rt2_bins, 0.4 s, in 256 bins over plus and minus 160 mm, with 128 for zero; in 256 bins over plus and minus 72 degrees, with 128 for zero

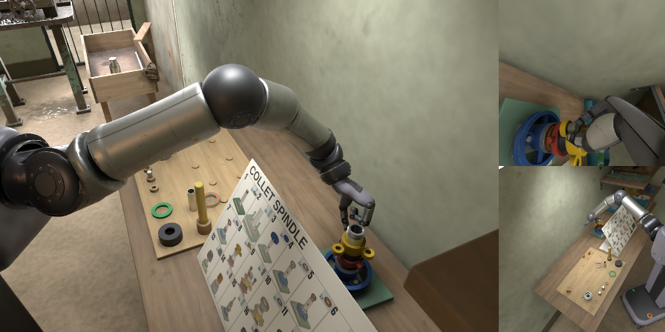R 273 -629 145, -37 0 -93, -21 -97 9, 4, tips 13 25 105, 13 48 106, 5 37 58, -8 35 51. Base. Camera -279 -522 730, 76 17 -62, 21 -98 -1

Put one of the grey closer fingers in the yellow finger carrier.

0 128 128 128 128 128 128 255 128 128 128 128 128 128 128 128 128 128 128 128 128 128 128
